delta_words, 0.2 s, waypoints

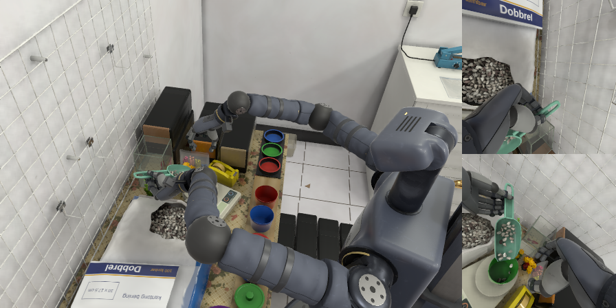R -74 856 972, -6 100 -1, -99 -5 15, 44, tips 15 18 124, 24 76 125, 6 76 125, -10 40 66, -22 39 60. L -232 845 820, -67 4 74, 36 -86 37, 0, tips 15 -39 124, 17 -53 125, 3 -51 126, -12 -49 121, -28 -48 108. Base. Camera 1044, 2 67 74, 100 -3 0

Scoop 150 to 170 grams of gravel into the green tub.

R right 0 open 1t500500500i500500500m500500500r500500500l500500500 L right 7 up 9 away 4 tipnear 2 tipleft 4t502470485i502519491m502507496r501504498l501502500 B500500500
